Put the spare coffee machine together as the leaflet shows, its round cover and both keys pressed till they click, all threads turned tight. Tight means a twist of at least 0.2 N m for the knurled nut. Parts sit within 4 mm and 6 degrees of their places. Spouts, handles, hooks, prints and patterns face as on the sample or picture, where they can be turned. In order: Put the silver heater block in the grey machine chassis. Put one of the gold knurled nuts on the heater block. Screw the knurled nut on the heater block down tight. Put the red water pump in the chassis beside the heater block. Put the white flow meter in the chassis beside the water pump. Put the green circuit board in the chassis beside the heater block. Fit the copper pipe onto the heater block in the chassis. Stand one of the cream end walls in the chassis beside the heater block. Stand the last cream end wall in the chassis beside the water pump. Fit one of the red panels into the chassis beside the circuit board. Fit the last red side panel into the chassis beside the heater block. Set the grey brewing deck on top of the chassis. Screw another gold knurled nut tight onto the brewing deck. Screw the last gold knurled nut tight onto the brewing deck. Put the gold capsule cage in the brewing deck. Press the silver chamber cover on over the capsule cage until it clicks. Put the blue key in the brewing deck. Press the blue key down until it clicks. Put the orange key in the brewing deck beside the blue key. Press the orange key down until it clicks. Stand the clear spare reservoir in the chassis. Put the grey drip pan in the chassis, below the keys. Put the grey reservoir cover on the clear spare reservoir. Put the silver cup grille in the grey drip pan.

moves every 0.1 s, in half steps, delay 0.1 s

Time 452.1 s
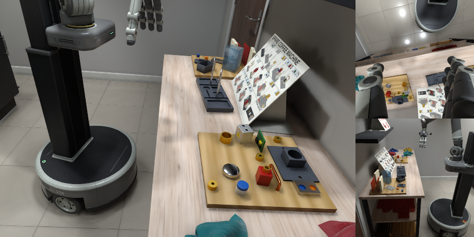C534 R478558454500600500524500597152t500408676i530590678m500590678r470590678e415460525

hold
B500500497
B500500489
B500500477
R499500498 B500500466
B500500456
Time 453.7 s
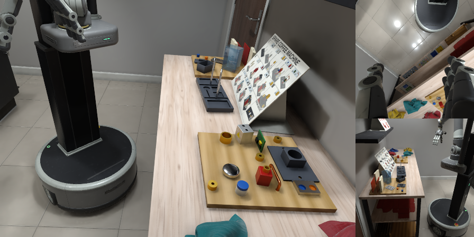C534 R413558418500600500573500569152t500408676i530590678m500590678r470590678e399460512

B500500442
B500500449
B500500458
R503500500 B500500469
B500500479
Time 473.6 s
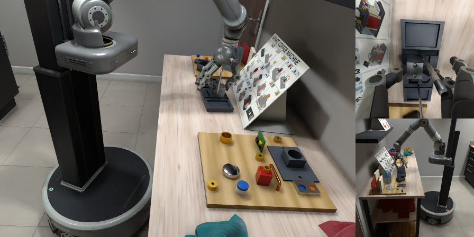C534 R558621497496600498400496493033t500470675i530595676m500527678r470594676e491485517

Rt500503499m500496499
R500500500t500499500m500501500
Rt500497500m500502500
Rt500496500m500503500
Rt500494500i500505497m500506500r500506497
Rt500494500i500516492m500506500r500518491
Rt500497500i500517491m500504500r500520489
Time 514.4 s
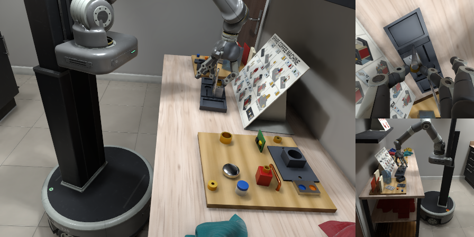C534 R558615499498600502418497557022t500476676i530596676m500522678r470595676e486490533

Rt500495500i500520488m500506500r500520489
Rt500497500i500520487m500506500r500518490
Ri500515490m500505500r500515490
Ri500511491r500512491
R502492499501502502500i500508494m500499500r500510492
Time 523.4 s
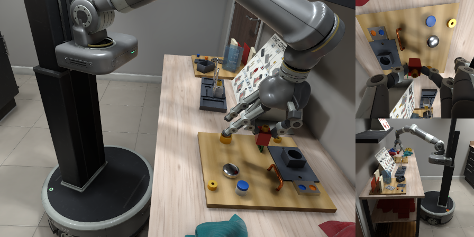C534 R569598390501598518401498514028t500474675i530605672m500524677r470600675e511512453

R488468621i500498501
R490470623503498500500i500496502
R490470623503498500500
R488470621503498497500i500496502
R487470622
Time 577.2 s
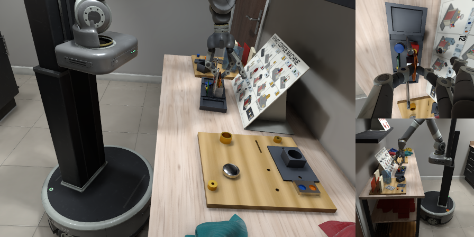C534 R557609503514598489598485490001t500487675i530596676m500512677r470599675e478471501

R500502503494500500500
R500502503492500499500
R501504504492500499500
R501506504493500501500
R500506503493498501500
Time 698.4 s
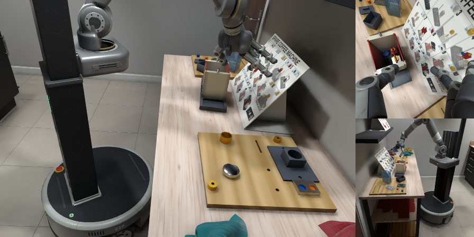C534 R566586473536583543584492446082t500447676i530625656m500552678r470624657e480479502

R528506383489546512500
R535516385491544511500
R541526388492542512500i500501500
R547536393492540512500i500500501e578570486
R550542396494538511500i500500501e580580479
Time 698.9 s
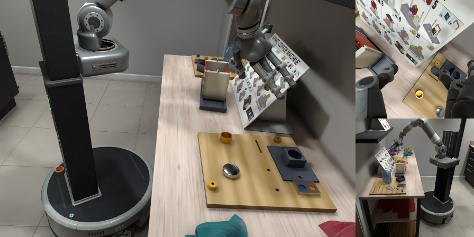C534 R574588440538590520555495416084t500445676i530625656m500552678r470624657e493489500

R553548399495536510500i500499501e575586467
R554552400495534510500
R555556405498534510500
R557556403498534510500
R552554410498532510500
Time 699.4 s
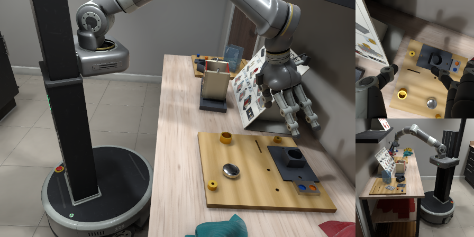C534 R589601412531595505523497403084t500445676i530624658m500552678r470624657e513513488

R545550421498528507500
R534544439498522504500
R521540463500512500500
R511528485500506500500
R505512496
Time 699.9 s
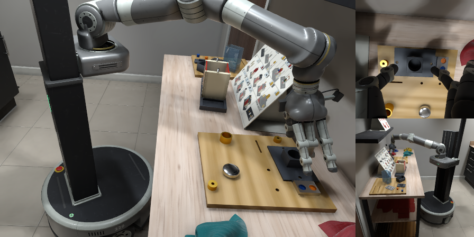C534 R599614392524597498501497400084t500445676i530624658m500552678r470624657e518537468

hold
R500502500
hold
hold
hold
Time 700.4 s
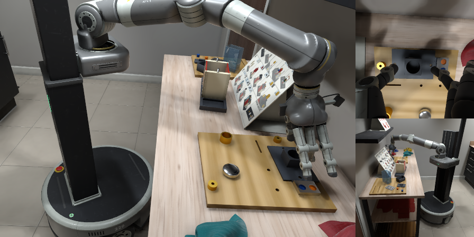C534 R600616392524597497500497400084t500445676i530624658m500552678r470624657e518539467

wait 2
R498510501t500508500m500492500
R498520501t500512500m500488500
R500526503t500512500m500488500
R500528500t500512500m500488500e504518507
R500524500t500512500m500488500
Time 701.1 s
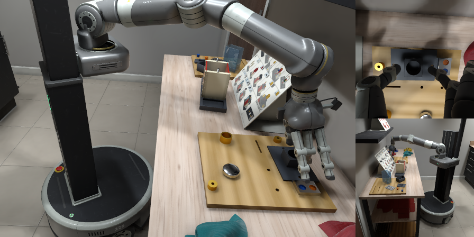C534 R600620392524597497500497400066t500454676i530624658m500543678r470624657e519540468

R500520500t500512500m500488500
R500510500t500504499m500495499
Rt500512496i500498501m500480493r500497503
Rt500524492i500495504m500462484r500495505
Rt500533487i500492507m500451476r500493506
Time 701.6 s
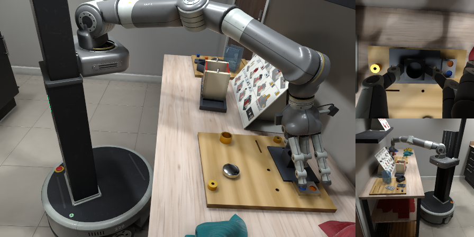C534 R600624392524597497500497400048t500463676i530623659m500533678r470624657e519543468

Rt500532488i500493506m500453477r500492506
Rt500534487i500494504m500451476r500492506
Ri500495504r500492506
Ri500497502r500492505
Rt500533488r500492505
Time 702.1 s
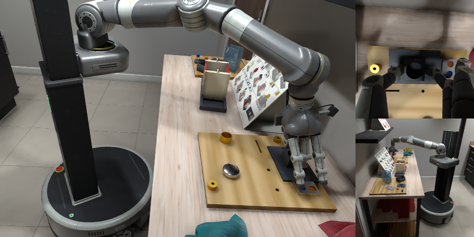C534 R600624392524597497500497400045t500464675i530608670m500532677r470613666e519543468

Rr500492505
Ri500498501r500492505
Rr500492505
R500496500i500497502r500494503
R498482501i500496502r500496502
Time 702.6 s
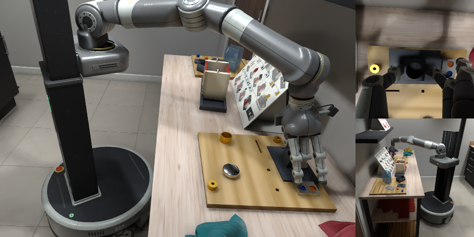C534 R600624392524597497500497400045t500464675i530607671m500532677r470601674e519543468

R496462501
R478438506i500498501r500498501
R458420513i500497501
R440406520
R430402523500500500500
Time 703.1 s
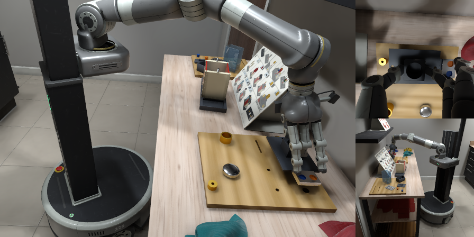C534 R595612393524597497500497400045t500464675i530603673m500532677r470597676e518533473

R425406533i500496502r500499500e473412563
R427416550i500495502
R438434578500502503500
R449452600
R461470613501502504500e463448604
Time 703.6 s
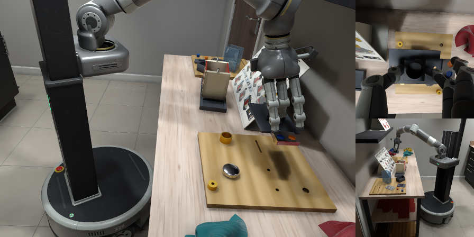C534 R576588405525597496499497400045t500464675i530596676m500532677r470595676e510508493

R470484618503504503500e463462604
R476492622501504502500
R474490623500504503500
R473490624500504503500
R474492623500504503500e442484592
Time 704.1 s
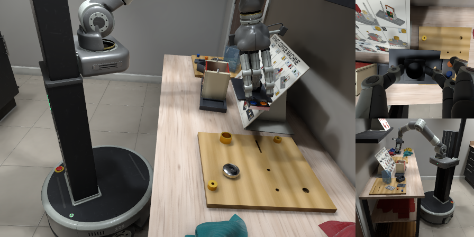C534 R567583438525597496495497400045t500464675i530595676m500532677r470595676e496495521

R476490622503504503500e441492591
R476490622501504502500
R473490621501504502500
R474490623
R474492623500502503500e430516581
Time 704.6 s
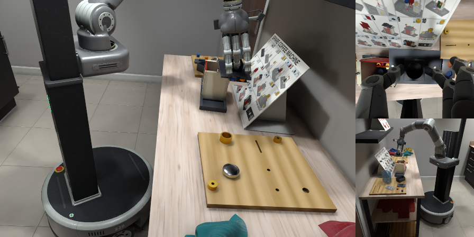C534 R560581471524597495491497400045t500464675i530595676m500532677r470595676e478492546

R474494620500504503500
R479504611501504502500
R482516592501504502500
R489528552
R496532520
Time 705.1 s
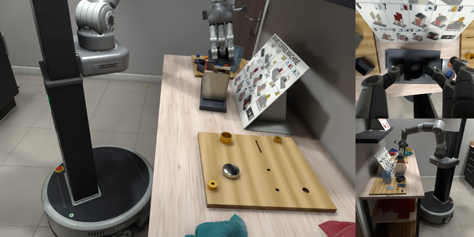C534 R553582502523597494487497401045t500464675i530595676m500532677r470595676e460498565

R500520500
R500506497
hold
hold
hold
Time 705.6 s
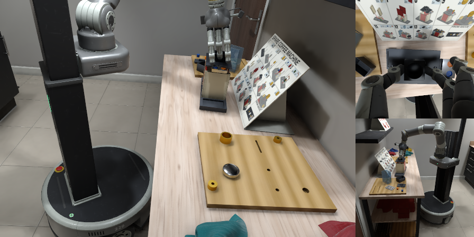C534 R553586504523597495487498401045t500464675i530595676m500532677r470595676e460500567

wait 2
R500500500
R500506500498500501500
R498510501
R500510503
R500510500
R500510500
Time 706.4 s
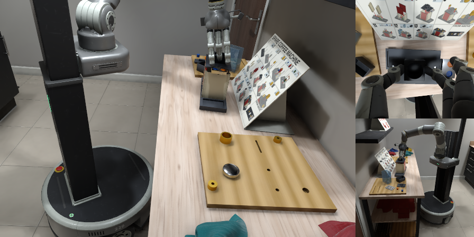C534 R552588504522597494487497401045t500465675i530595676m500532677r470595676e460501568

R500510500
hold
hold
hold
R500500500
R500504500
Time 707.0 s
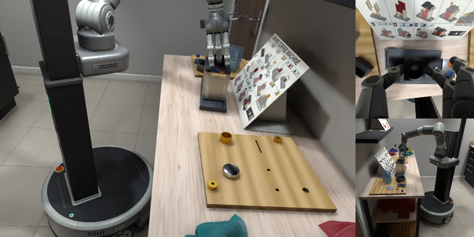C534 R553590504522597494487497401045t500464675i530595676m500532677r470595676e461501568

R501506502
R501504502
R500502500498498501500
R499502498
R498502501
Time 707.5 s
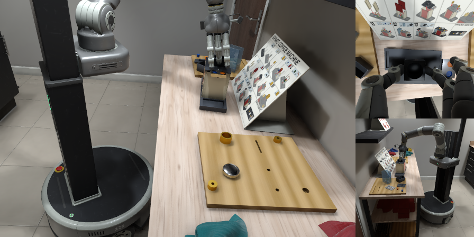C534 R553591504522597494488496401045t500465675i530595676m500532677r470595676e462502568

R497504503
R498504501499502498500
R500504497
R502508499
R500510500
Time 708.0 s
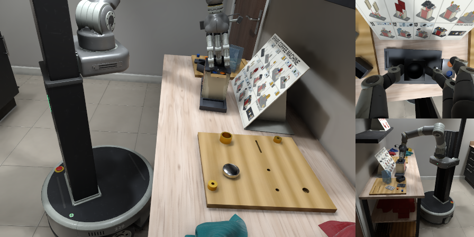C534 R552592504523597493487496401045t500465675i530595676m500533677r470595676e461502568

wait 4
R500498500
hold
hold
hold
R500500500500500500500t500528490i500499500m500456481r500499500
Rt500512497i500499500m500480495
Rt500499500i500501500m500500501r500501500
Rt500498500i500501500m500502500r500501500
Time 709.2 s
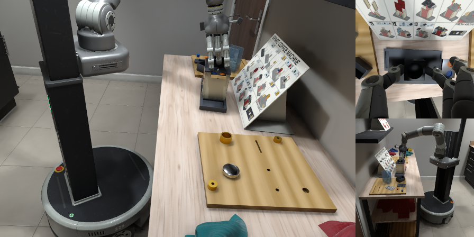C534 R553592504523597494487497401045t500464675i530594676m500533677r470594676e462502569

Rt500497500m500503500
Rt500497500m500503499
Rt500494500i500512494m500505500r500512494
Rt500495501i500517491m500505500r500517491
Rt500497501i500520488r500522486
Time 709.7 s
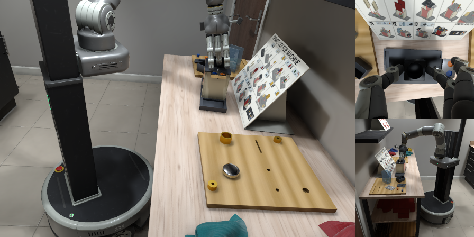C534 R553592504523597493487496401056t500459675i530601674m500538678r470601674e462502569

Ri500516489r500517487
Ri500512490r500512490
R500490500i500509493r500508494
R500478500
R500472500i500503497r500502498
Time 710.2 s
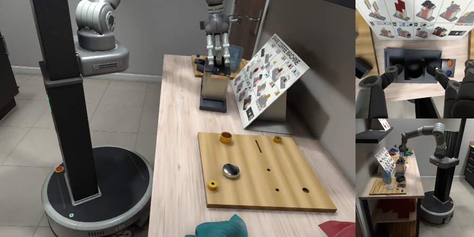C534 R553591504523597493487496401061t500457676i530623659m500541678r470623658e461502569

R500470500i500501499r500501499
R500480500
R500492500
hold
hold
R499484498t500501500m500499500
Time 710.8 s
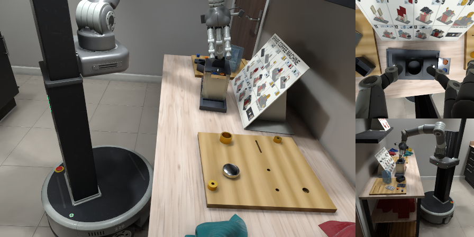C534 R553586504523597493487496401061t500457676i530625657m500541678r470625657e459500567

R499468493500496500500t500505499i500498501m500494499r500498502
R494470460500488503500t500501500i500501500m500499500r500500501
R492484420500480506500
R488500391501472504500
R485510381501468504500
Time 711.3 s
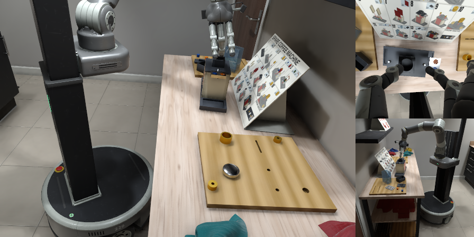C534 R551580495521598495496496400056t500459676i530624657m500539678r470625657e461493559

R483512382500470506500r500501499
R486514386497470505500e553482417
R487516390497472505500e553494427
R486516395498472504500e548496424
R486518395498472504500e544498422
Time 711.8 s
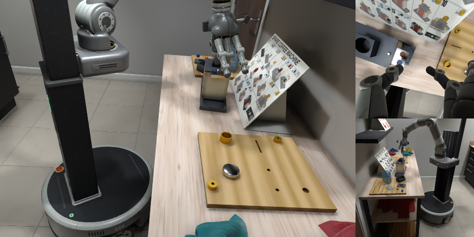C534 R548584463517599501526496404058t500459676i530625656m500540678r470623658e475484534

R488520397495474504500
R488522397495474504500
R486524395497474503500
R485528391497472503500
R485534388495470504500
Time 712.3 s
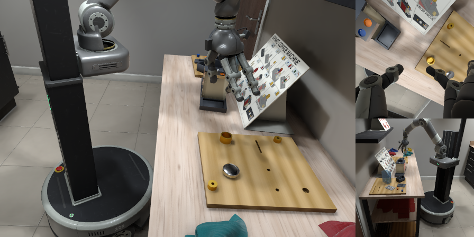C534 R544590434512599503551496414058t500459676i530625656m500540678r470623658e488485511

R487536387494470502500e544536420
R484540387494472502500
R484542387494472502500
R485544388494470502500
R485546388494470502500
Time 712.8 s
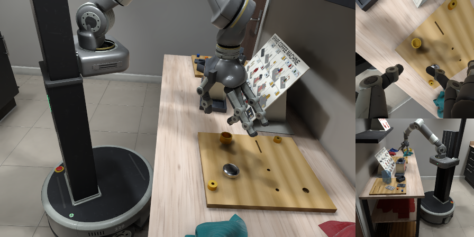C534 R540601403507600502574496433058t500459676i530625656m500540678r470623658e499496486

R485546388493472501500
R487546390493472501500
R487544400493474501500e504556422
R489540417494478500500e503552436
R494534447496486498500e500538457
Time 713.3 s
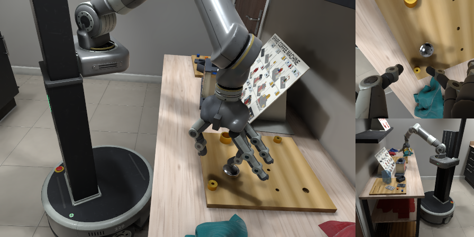C534 R536614372504600500590497456058t500459676i530625656m500540678r470623658e502511460

R499526474496494498500
R502514493
hold
R500500500
hold
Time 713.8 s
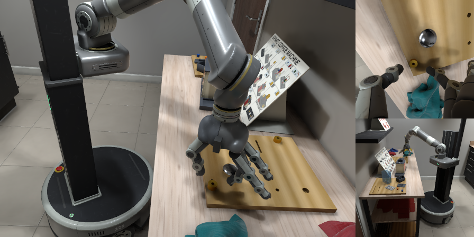C534 R535620364504600499593495463058t500459676i530625656m500540678r470623658e502517453

hold
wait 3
R498510501t500505500m500496500
R498520501t500512500m500489500
R501526502t500512500m500489500
R501528502t500512500m500489500
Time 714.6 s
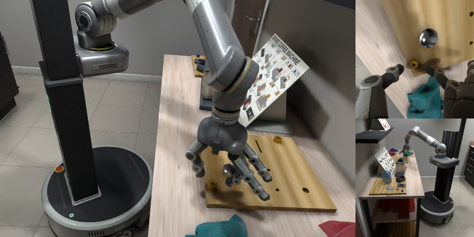C534 R535622364505600498593495463051t500462676i530625656m500536678r470623658e503518453

R500526500t500512500m500489500
R500520500t500511500m500489500
R500510500t500503499i500499501m500496499r500501499
Rt500510496i500495504m500486495r500498501
Rt500517493i500493506m500475489r500495504
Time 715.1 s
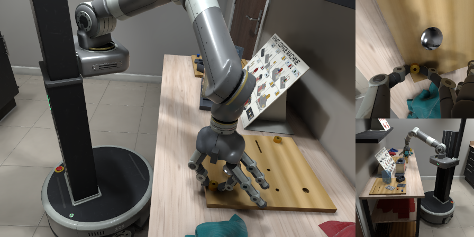C534 R535628364504600498593495463022t500477676i530625656m500522678r470623658e504520452

Rt500522491i500493506m500468485r500492506
Ri500492506m500470486r500493505
Rt500522491i500492506m500470486r500495503
Ri500492506r500499501
Ri500492505r500501499
